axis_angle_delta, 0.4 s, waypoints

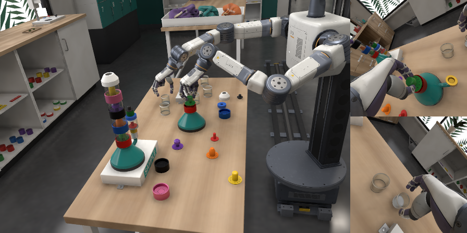R 794 -117 81, 0 0 -100, 100 4 0, 60, tips 15 9 125, 24 84 125, 6 84 125, -10 41 66, -21 39 60. L 692 127 153, 0 0 -100, -99 -16 0, 20, tips 16 -29 124, 24 -64 125, 7 -65 125, -10 -43 56, -22 -42 51. Camera 861 1354 756, -6 -87 -49, -99 13 -10

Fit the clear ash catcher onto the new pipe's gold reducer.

right position: -0.1 -0.1 -0.6; gripper: 5.3; thumb: 0.0 0.6 -0.1; index: 0.0 -0.4 0.0; middle: 0.0 -0.4 -0.1; ring: 0.0 0.0 0.0; little: 0.0 0.0 0.0
left position: 0.2 0.1 -0.5; gripper: 0.5; thumb: 0.1 -1.1 -0.3; index: -0.1 0.4 -0.1; middle: 0.0 0.5 -0.2; ring: 0.0 0.1 0.0; little: 0.1 0.1 0.1
